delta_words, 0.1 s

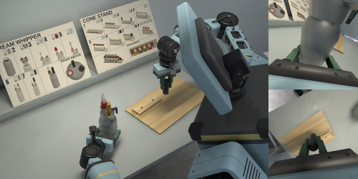R 123 1033 1276, 0 100 1, -91 0 -42, 26. L -130 1160 1127, 31 24 92, 95 0 -32, 76. Base. Camera 1227, -1 64 77, 100 2 0

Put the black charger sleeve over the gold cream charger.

R left 47 up 30 near 34 ccw 15 close 26 L right 0 tipaway 0 close 10
